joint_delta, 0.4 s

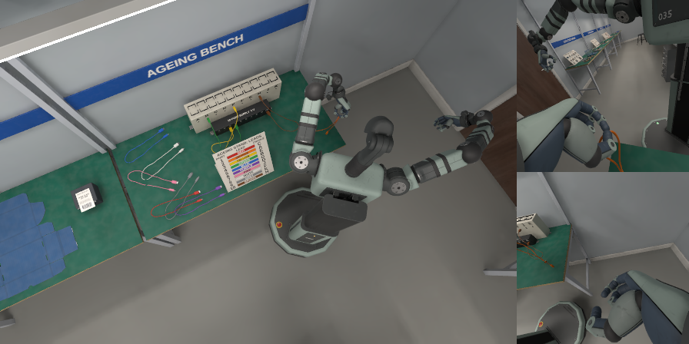R joints 140 49 -14 64 -35 -80 7, 447 -432 1146, -53 60 -60, 82 18 -54, 10, tips 14 23 91, 14 55 91, 6 37 62, -8 34 56. L joints 121 2 10 77 -58 -60 -38, 432 39 1083, -45 8 -89, 17 99 0, 0, tips 15 -30 91, 17 -40 91, 6 -38 53, -8 -36 47. Torso joints 828. Base. Camera -414 322 2523, 30 4 -95, 22 -97 2

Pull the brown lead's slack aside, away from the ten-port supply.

R501499499502500501500499t500499500i500500500m500500500r500500500 L445438466506518570434501t500494497i500505496m500500499r500501501 B500500500
